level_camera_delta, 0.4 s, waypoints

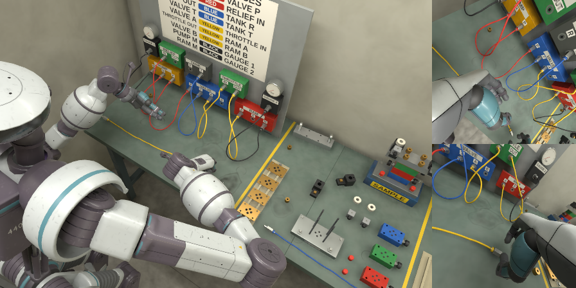R -35 1227 739, 4 100 3, 78 -5 62, 15, tips 24 33 133, 26 83 135, 9 55 93. L -219 1079 953, 82 38 -42, 13 -85 -51, 31, tips 22 -32 153, 33 -83 155, 9 -83 155. Base. Camera 2067, 1 80 59, 100 -2 0

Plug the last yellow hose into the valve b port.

R500500500500500500501t500500500i500500500m500500500 L562524425495530507501t500500500i500500500 B500500500
